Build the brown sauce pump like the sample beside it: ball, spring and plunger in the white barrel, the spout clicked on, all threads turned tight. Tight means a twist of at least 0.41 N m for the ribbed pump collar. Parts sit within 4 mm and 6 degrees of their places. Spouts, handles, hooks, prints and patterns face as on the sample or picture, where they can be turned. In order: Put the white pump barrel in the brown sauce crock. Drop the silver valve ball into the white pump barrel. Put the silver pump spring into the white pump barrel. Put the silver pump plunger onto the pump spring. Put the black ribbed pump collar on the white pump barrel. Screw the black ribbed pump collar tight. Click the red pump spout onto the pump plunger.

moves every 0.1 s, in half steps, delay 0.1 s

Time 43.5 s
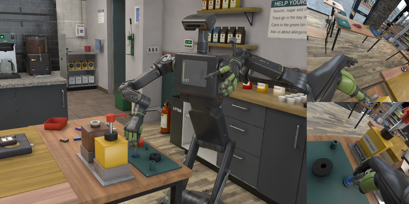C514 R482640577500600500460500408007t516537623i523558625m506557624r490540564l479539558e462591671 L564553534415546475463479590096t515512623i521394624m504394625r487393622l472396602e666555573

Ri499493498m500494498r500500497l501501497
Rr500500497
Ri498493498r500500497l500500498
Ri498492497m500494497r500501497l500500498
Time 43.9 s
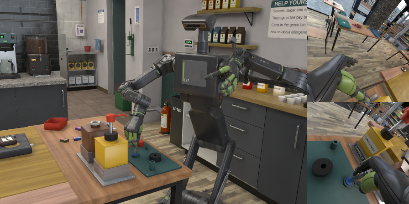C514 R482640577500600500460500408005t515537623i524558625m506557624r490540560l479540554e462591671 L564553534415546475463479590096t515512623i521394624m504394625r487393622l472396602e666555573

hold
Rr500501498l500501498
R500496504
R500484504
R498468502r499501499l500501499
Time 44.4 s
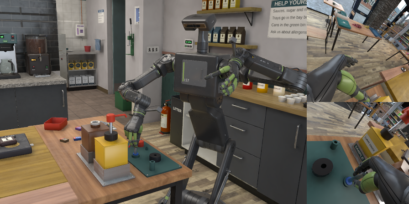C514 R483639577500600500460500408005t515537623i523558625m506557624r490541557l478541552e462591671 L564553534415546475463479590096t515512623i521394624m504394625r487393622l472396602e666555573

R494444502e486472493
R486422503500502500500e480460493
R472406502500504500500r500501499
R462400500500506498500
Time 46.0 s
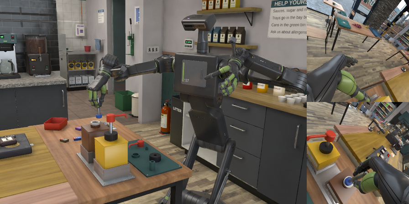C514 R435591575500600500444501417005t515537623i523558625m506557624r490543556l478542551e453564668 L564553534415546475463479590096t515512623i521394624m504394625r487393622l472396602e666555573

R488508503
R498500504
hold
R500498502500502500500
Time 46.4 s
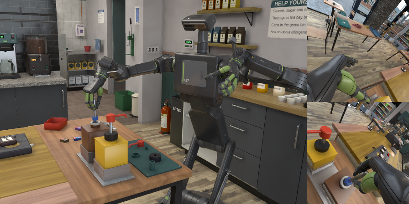C514 R434593575500600500444500417005t515537623i523558625m506557624r490543556l478542551e453565669 L564553534415546475463479590096t515512623i521394624m504394625r487393622l472396602e666555573

R500498502
hold
hold
R500500504496500502500
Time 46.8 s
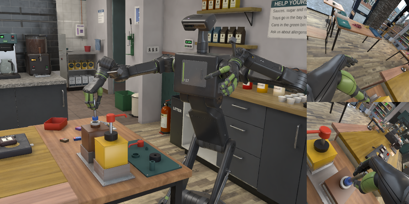C514 R434593574500600500444500417005t515537623i523558625m506557624r490543556l478542551e453565668 L564553534415546475463479590096t515512623i521394624m504394625r487393622l472396602e666555573

R502504506494500502500
R502512506494500502500
R500518504
R498518504
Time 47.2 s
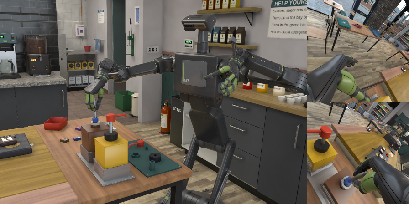C514 R434595575498600497444497417005t515537623i523558625m506557624r490543556l478542551e452567670 L564553535415546475463479590096t515512623i521394624m504394625r487393622l472396602e666555573

R498514502
R500510504
R500510504
hold
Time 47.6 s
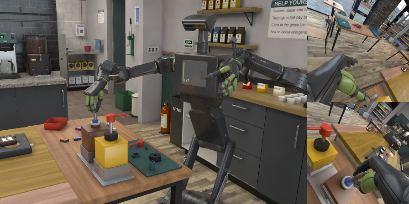C514 R434596575498600496444496417005t515537623i523557625m506557624r490543556l478542551e452568671 L564553535414546475463479590096t515512623i521394624m504394625r487393622l472396602e666555573

hold
R500520504t500513496m500495498
R500530504
R500542504
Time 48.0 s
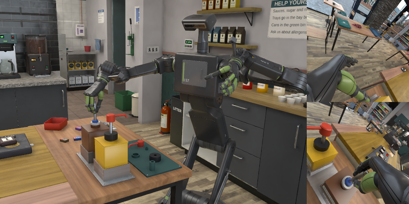C514 R434598575498600496444495417005t515537623i523557625m506557624r490543556l478542551e453569671 L564553535415546475463479590096t515512623i521394624m504394625r487393622l472396602e666555572

R498548504
R498548504t500512496
R500542504
R500530504
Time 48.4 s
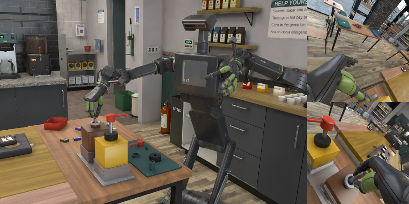C514 R434605574498600496444495417005t515537623i523557625m506557624r490543556l478542551e453572672 L564553534415546475463479590096t515512623i521394624m504394625r487393622l472396602e666556572

R500520506
hold
hold
R498508506t501509497i499495498m500496499
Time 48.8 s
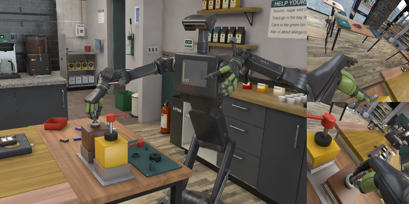C514 R434605574498600496444495417005t515537623i523557625m506557624r490543556l478542551e453572672 L564553534414546475463479590096t515512623i521394624m504394625r487393622l472396602e666556572

R498502504t500503499i500498499m500499499
R498500504t500499500i500501500m500501500
R500498504
R500488506t500498500i500503500m500503500
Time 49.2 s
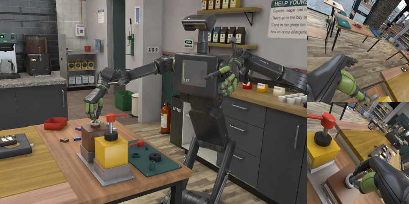C514 R434605574498600497444496417008t515535624i524559625m506558624r490543556l478542551e453572672 L564553534415546475463479590096t515512623i521394624m504394625r487393622l472396602e666555572

R500470504t500496500i500505500m500505500r500500501e496480498
R500442504t500481500i501519500m500519500r500498503l500500503
R502424504t500471501i500528501m500526502r500498506l500499504
R508430502500498500500t500475501i500523501m500524501r500499504l501498506
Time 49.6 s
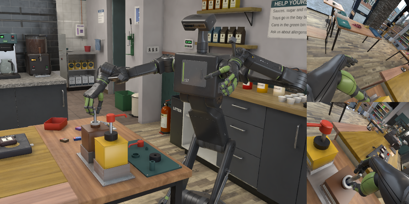C514 R434595575498600497444496418045t515518624i525578626m506577625r490541559l478541554e452567671 L564553535415546475463479590096t515512623i521394624m504394625r487393622l472396602e666555573

R516450501500496500500i499512500l500499503
R538480500500490500500r500500502l500500502
R564502496500484500500l500500502
R586516495502478500500r500500502
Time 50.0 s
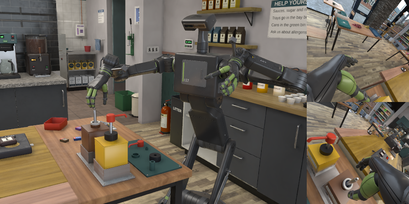C514 R440589574498600497448496414071t514504625i524590626m506590625r490541562l478540557e452564670 L564553534415546475463479590096t515512623i521394624m504394625r487393622l472396602e666555573

R600520492502474500500r500500502
R604524492502472500500r500500502e507514490
R604526492500472500500r500500502l501499501
R602532492500472498500
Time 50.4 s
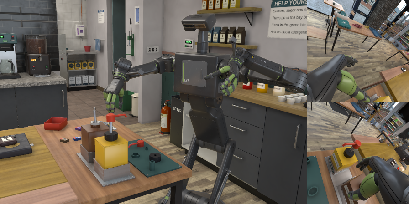C514 R465595572498600497469497405072t514503625i524590626m506590625r490541565l478540559e454569668 L564553534415546475463479590096t515512623i521394624m504394625r487393622l472396602e666555573

R600542494502470498500
R594550495502470500500
R586560495502470500500
R578570496500470500500
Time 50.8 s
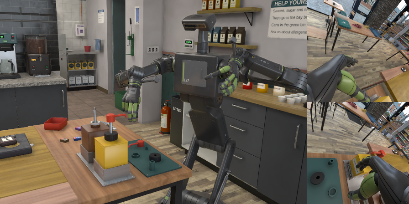C514 R486606570499600499491499400072t514503625i524590626m506590625r490541566l479539560e458576663 L564553534415546475463479590096t515512623i521394624m504394625r487393622l472396602e666555572

R570578496500470500500
R560584497502472498500
R552590497500472500500e522536493
R546588497500474500500
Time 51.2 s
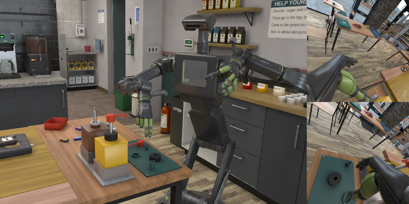C514 R498622569500600500511500401072t514503625i524590626m506590625r490541566l479539560e462583662 L564553534415546475463479590096t515512623i521394624m504394625r487393622l472396602e666555572

R538578500500478500500
R526556501500484500500
R516534501500490500500
R508514502
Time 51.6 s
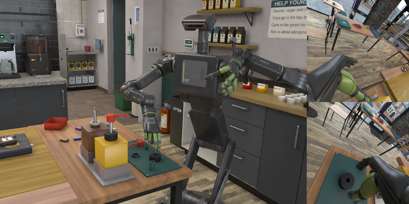C514 R506638568500600500526500403072t514503625i524590626m506590625r490541566l479539560e466590661 L564553534415546475463479590096t515512623i521394624m504394625r487393622l472396602e666555572

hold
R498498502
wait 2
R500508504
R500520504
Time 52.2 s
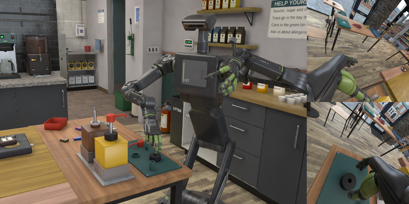C514 R506639568500600500527500404072t514503625i524590626m506590625r490541566l479539560e467591660 L564553534415546475463479590096t515512623i521394624m504394625r487393622l472396602e666555572

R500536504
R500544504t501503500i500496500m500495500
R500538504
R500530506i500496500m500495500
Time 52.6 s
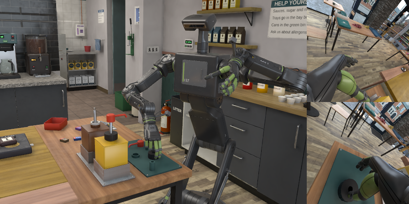C514 R507646568500600500527500404070t514502624i524587626m506586625r490541566l479539560e469594661 L564553535414546475463479590096t515512623i521394624m504394625r487393622l472396602e666555572

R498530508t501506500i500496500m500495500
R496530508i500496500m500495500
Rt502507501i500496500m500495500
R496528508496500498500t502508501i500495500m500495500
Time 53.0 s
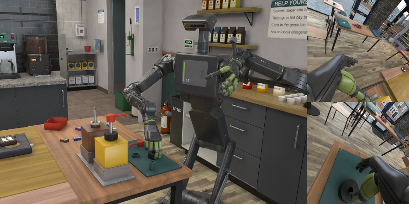C514 R507647568499600502527502404066t513502624i523583626m506581625r490541566l479539560e470594660 L565553535414546475463479590096t515512623i521394624m504394625r487393622l472396602e665556572

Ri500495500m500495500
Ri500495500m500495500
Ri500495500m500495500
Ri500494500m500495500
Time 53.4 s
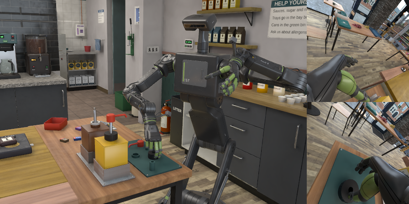C514 R507647568499600502527502404058t513502624i523576626m506574625r490541566l479539560e470593660 L564553535414546475463479590096t515512623i521394624m504394625r487393622l472396602e665556572

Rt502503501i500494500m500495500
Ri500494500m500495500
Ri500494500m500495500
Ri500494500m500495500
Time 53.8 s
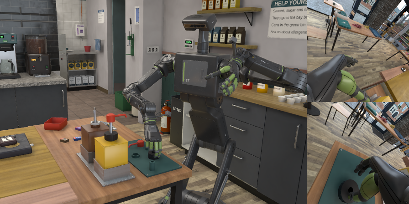C514 R507647568500600502527502404052t513501624i523568626m506567625r490541566l479539560e470593660 L565553535414546475463479590096t515512623i521394624m504394625r487393622l472396602e665556572

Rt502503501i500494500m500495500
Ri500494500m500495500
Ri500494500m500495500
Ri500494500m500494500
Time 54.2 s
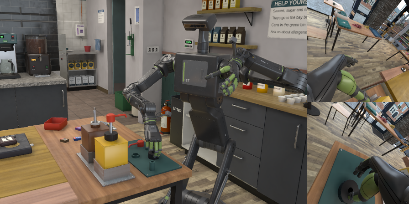C514 R507647568500600502527502404045t513501624i524560626m506561626r490541566l479539560e470593660 L564553535414546475463479590096t515512623i521394624m504394625r487393622l472396602e665556572

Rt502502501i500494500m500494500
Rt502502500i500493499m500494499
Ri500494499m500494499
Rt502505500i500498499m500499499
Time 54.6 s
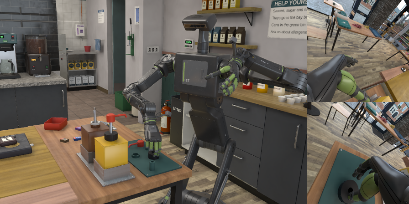C514 R507647568500600502527502404037t514501624i524552625m506553625r490541566l479539560e470593660 L564553535414546475463479590096t515512623i521394624m504394625r487393622l472396602e665556572

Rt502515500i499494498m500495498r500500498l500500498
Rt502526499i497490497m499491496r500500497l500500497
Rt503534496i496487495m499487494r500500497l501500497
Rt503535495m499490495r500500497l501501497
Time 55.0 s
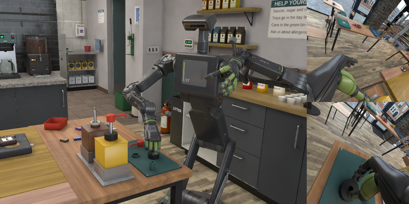C514 R507647569499600502527502404025t514505624i521544623m505546622r490541563l479539557e470593660 L564553535414545475463479591096t515512623i521394624m504394625r487393622l472396602e665556572

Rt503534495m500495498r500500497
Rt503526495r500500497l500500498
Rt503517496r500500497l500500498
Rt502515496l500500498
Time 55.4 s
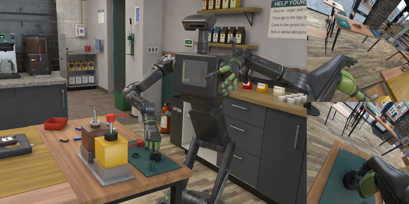C514 R507647568500600501527501404000t515532621i519541621m505540620r490540559l479540554e470594660 L564553535414546475463479590096t515512623i521394624m504394625r487393622l472396602e666556572

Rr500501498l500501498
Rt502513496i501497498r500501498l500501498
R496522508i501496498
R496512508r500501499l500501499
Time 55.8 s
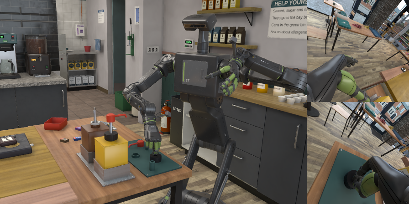C514 R507647568500600500527500404000t515534620i521542622m506540620r490541557l478541552e470594661 L565553535414546475463479590096t515512623i521394624m504394625r487393622l472396602e666556572

R496500508t502509499i499498499m500501500
R498488506t501495503i502513504m502515505r500500503l500500502
R498480504t500477504i503536505m503537506r500499504l500499503
R500480504t500473503i503539504m501540505r500499508l500498505
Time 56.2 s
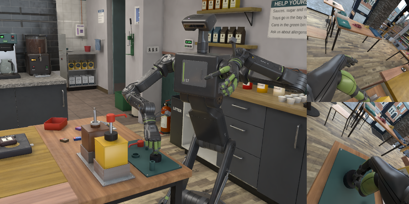C514 R507645568500600500527500404016t516527623i524558626m508558625r490541559l478541553e469594661 L564554534415546475463479590096t515512623i521394624m504394625r487393622l472396602e665556572

R502486504t499476501i500531500m499527501
R502488502i499516498m498516499
R502486500r500500502l501500502
R502488500
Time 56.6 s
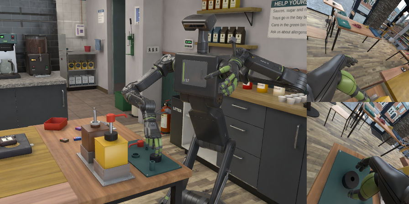C514 R507643569500600500527500404069t515504625i524588626m507588626r490541565l478539557e468593661 L564553534414546475463479590096t515512623i521394624m504394625r487393622l472396602e666555572

R502492500l500500502
Rl500500502
hold
hold
hold
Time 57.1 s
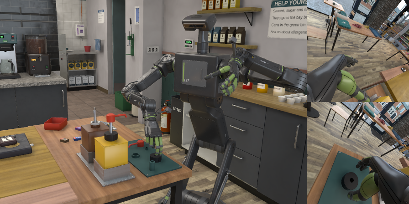C514 R507642568500600500527500404072t515503624i524590626m506590625r490540566l479539560e468592661 L564553534415546475463479590096t515512623i521394624m504394625r487393622l472396602e666555572

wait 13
R500506504
R500516504
R500526504
R500532502t500505500i500496500m500495500
R500528502
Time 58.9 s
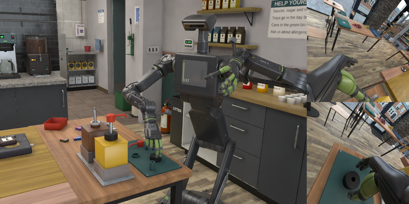C514 R507647568500600500527500404072t515503624i524590626m506590625r490540566l479539560e470595661 L564553534415546475463479590096t515512623i521394624m504394625r487393622l472396602e666555572

R500518502t500505500i500495500m500495500
R500508504t500504500i500495500m500495500
R500502504t500504500i500495500m500495500
Rt500504500i500495500m500495500
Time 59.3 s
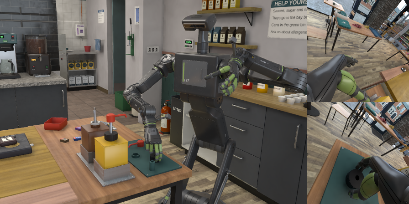C514 R507650569500600500527500404059t515509624i524583625m506583625r490540566l479539560e470596661 L564553534415546475463479590096t515512623i521394624m504394625r487393622l472396602e666555572

Rt500504500i500495500m500495500
Rt500504500i500495500m500495500
Rt500499500i500495500m500500499
Rt500505500i499498500m500497499
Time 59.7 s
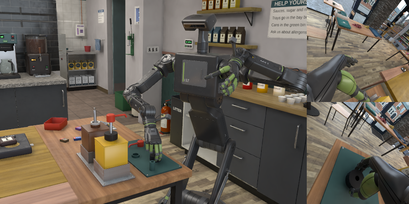C514 R507651569500600500527500404052t515511625i524578626m506578626r490540566l479539560e470596662 L564553534415546475463479590096t515512623i521394624m504394625r487393622l472396602e666555572

Rt501518498i499494499m500492498r500500497l500500498
Rt502529495i499489498m500487497
Rt502530493i499486497m500486496r500500497l501500497
Rt502530493i498484497m500484496r500500497
Rl501501498
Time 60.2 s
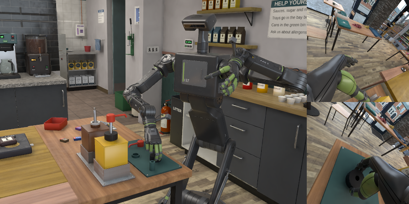C514 R507651569500600500527500404048t515514624i524577625m506578625r491540563l479539557e470596661 L564553534415546475463479590096t515512623i521394624m504394625r487393622l472396602e666556572

R500496502r499500497l500500498
R500484502l500500498e494488494
R498468502r500500497l500500498
R490446505500498500500
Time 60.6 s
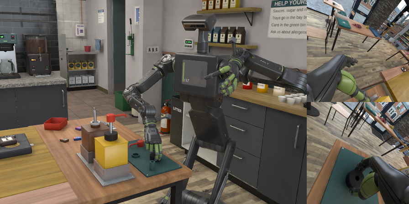C514 R508649568500600500527500404048t515514624i524577625m506577625r490540560l479540555e470595661 L564553534415546475463479590096t515512623i521394624m504394625r487393622l472396602e666556572

R482424505500496500500t503530493r500501498l500501498
R468412506500494500500
R458406506500492500500
R452404507500492500500r500501499l500501499
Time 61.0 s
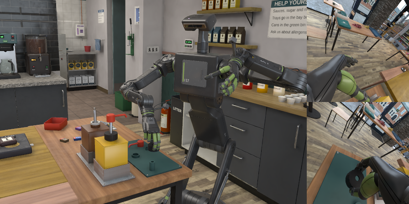C514 R503635569500600500529500404048t515514624i524577625m506577625r490541557l478541552e465588661 L564553534415546475463479590096t515512623i521394624m504394625r487393622l472396602e666556572

R452404507500492500500
R452404507500490500500
R452404507500490500500r499501499
R452404507500492500500e484446497
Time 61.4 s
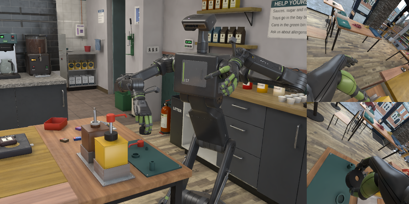C514 R491611570500600500537500407048t515514624i524577625m506577625r490542556l478542551e458575663 L564553534415546475463479590096t515512623i521394624m504394625r487393622l472396602e666555572

R450406507500492500500e486446497
R446410507500492500500e490450497
R442414509500490500500
R430422510500490500500
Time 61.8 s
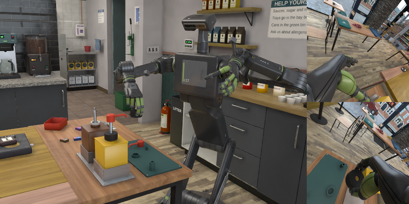C514 R482594570500600500542500409048t515514624i524577625m506577625r489542556l478542551e456566663 L564553534415546475463479590096t515512623i521394624m504394625r487393622l472396602e666555572

R418438511500490500500
R408458511500488500500
R402478511500488500500
R398498512500490500500
